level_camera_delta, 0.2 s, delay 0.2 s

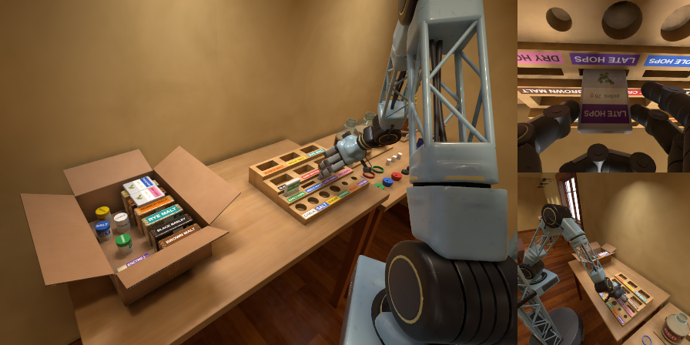R 313 556 953, -43 77 47, -77 -4 -63, 59, tips 0 -41 176, 30 53 178, 0 42 178, -30 -25 119. Base. Camera 667, 3 54 84, 100 -5 0

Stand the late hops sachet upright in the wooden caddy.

R500522499500500500485t500504499i500501500m500493499r500500500 B500500500
